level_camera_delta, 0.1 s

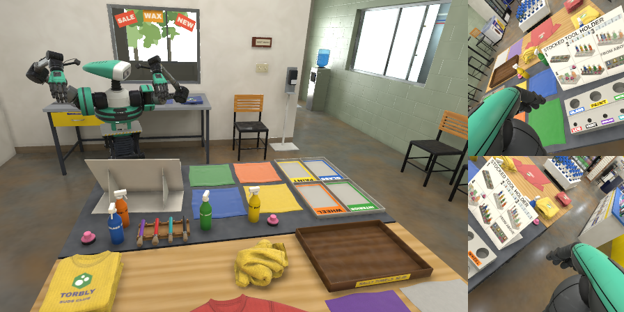R -878 344 1435, 0 100 0, 45 0 -89, 96, tips 15 -12 123, 21 106 124, 4 106 125, -13 107 122, -28 104 102. L -439 365 1628, 0 100 0, -45 0 89, 96, tips 15 12 123, 21 -106 124, 4 -106 125, -13 -107 122, -28 -104 102. Base. Camera 806, 2 41 91, 100 -4 0

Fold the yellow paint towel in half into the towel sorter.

R499500499500500500500 L499500499500500500500 B501522481
